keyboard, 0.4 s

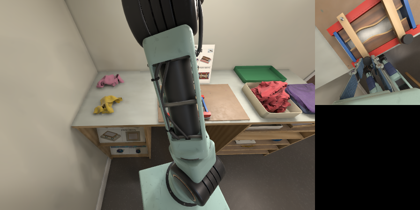R 131 573 430, 0 100 0, 97 0 -23, 28. Base. Camera 670, 0 77 64, 100 0 0

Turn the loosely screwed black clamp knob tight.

> s1 z15
